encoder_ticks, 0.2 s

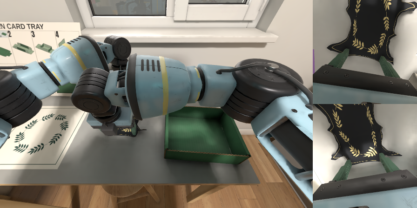R joints 130 -6 -92 87 85 -89 93, 457 123 794, 15 0 -99, 0 -100 0, 83. L joints 125 17 -85 60 93 -99 -135, 629 131 794, -14 0 -99, -2 100 0, 91. Torso joints 252. Base. Head 0 46. Camera 237 -1 1154, 70 0 -71, 0 -100 0
3524,1974,1004,3039,3013,1040,3111,83,3471,2241,1076,2734,3103,922,512,91,252,0,0,2048,2047,2569

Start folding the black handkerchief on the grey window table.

3509,1974,999,3048,3018,1045,3121,84,3460,2237,1071,2716,3096,935,502,94,251,0,0,2048,2047,2568
